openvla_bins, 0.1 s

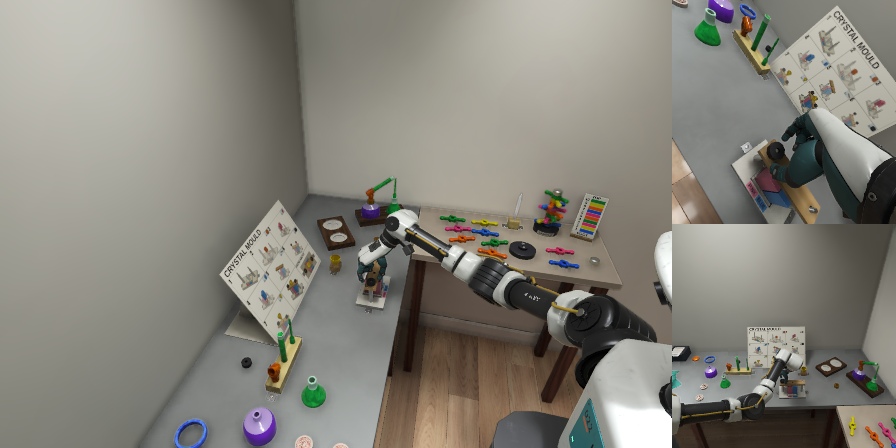R 114 175 1261, 4 82 57, -98 13 -13, 25, tips 15 19 124, 15 74 125, 6 43 71, -10 40 62, -21 39 57. Base. Camera 974, -3 -83 -56

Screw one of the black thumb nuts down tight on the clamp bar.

128 127 126 128 128 128 63 128 128 128 128 128 128 128 128 128 128 128 129 128 128 128 128 128 128
